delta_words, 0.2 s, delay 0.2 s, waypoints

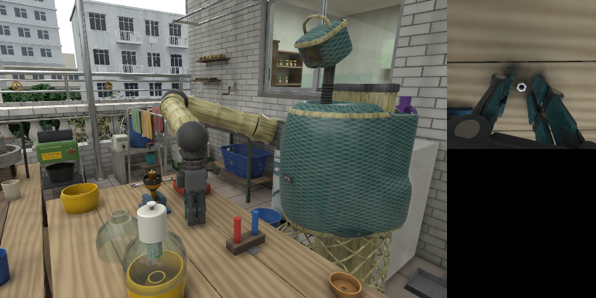R -81 372 675, 1 100 0, 31 0 -95, 30. Camera 390, 0 25 97, 100 0 0

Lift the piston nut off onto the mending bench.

R up 30 tipaway 0 open 15
